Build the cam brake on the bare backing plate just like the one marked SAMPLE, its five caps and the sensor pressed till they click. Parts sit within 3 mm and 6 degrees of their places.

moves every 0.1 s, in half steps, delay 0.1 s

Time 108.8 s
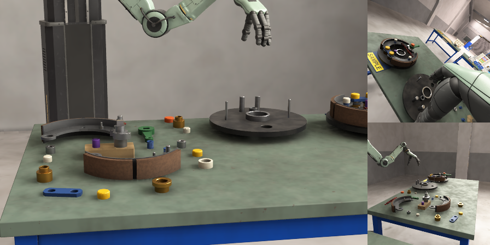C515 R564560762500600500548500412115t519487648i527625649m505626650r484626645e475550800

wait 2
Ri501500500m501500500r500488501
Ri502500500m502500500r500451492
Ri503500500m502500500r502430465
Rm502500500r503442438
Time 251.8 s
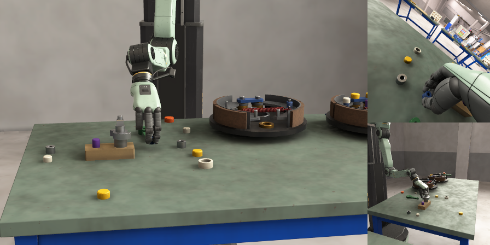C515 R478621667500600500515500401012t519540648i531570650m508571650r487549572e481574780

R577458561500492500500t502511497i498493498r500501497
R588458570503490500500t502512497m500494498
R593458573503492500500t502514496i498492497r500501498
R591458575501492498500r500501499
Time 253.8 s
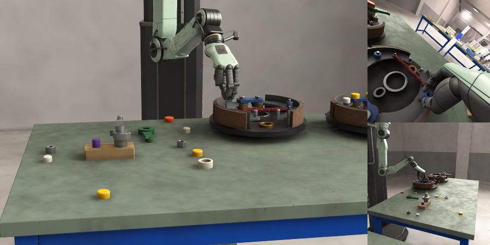C515 R536599713500600500533500406012t519540648i531570650m508571649r487551568e481576807

R500508500
R500510500
R500510500
R500510500
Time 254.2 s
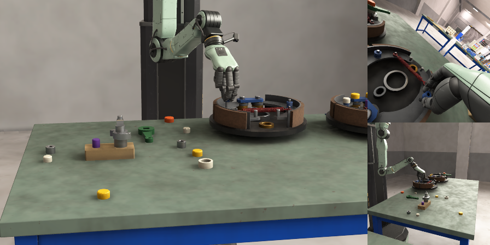C515 R536600713500600500533500406012t519540648i531570650m508571649r487551568e481576808

R500510500
R500510500
R500510500
R500510500
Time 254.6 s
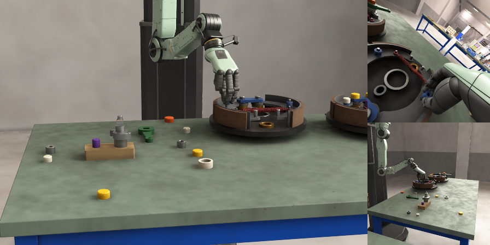C515 R536603713500600500533500406012t519540648i531570650m508571649r487551568e480576809

R500510500
R499510502
R499510502t502510498
R500510500
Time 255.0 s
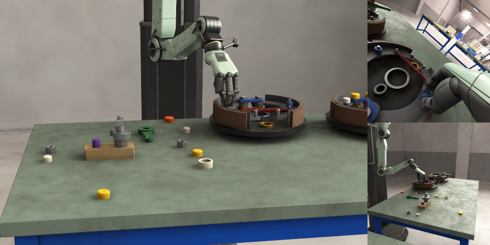C515 R536605713500600500533500406012t519540648i531570650m508571649r487551568e480576809

R500510500
R500510500
R500508500
R500506500
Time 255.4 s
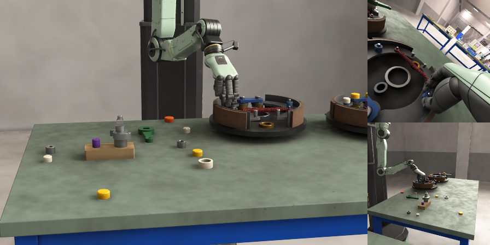C515 R536607713500600500533500406012t520539649i531570650m508571649r487551568e479575810

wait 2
Rt502508498i499495499m500497499
R500500500t501503500i500498500m500499500
R500498500t500499500i500501500m500501500
hold
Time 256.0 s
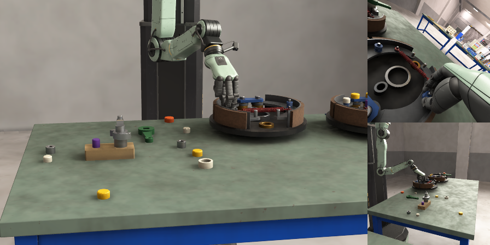C515 R536607713500600500533500406013t520539649i532570651m508571650r487551568e479575810

Rt500499499
Rt500499500i500501500m500501500
Rt500497500i500503500m500503500
Rt500494500i500509499m500508500r500499503
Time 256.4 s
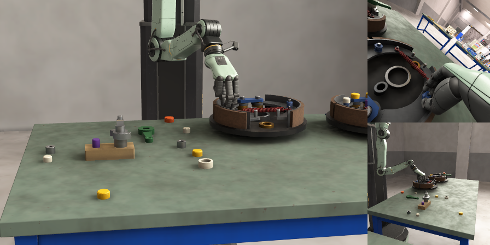C515 R536607713500600500533500406016t519537649i532571650m508572650r487551568e479575810

Rt500496500i499507500m500506500r500498507
Rt500499500m500503500r500497508
R500496500m500501500r500499507
R500482500t500497500i500503500m500504500r500500505
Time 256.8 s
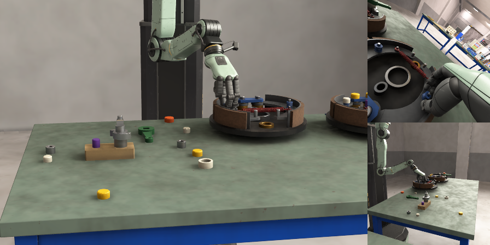C515 R536607713500600500533500406028t519533649i531579650m508579650r487549574e479575810

R496464499500496500500t500495500i500504500m500505501r500500503
R471460498500486500500t500496500m500504501
R445464493499476502500m500502500r500500501
R432480491500470500500
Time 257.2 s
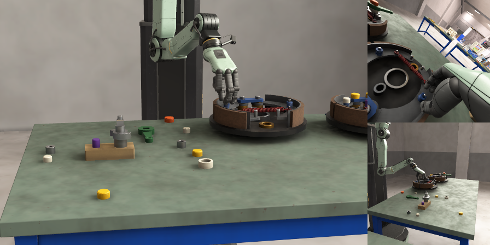C515 R534601713500600500538500407035t519529649i531583650m509583650r487548579e480575810

R429502491500470500500
R432514491500470500500
R432522491500470503500
R429538491500470503500
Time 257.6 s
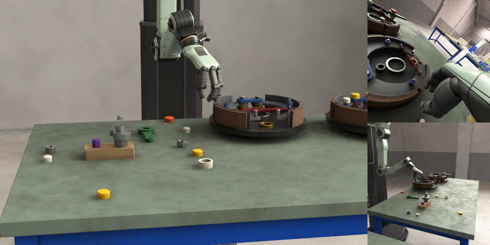C515 R518600711501600500558499419036t519529649i531583650m509584650r487549580e483575811

R432552491502470501500
R450562492502478501500
R475566496500488503500
R493554500
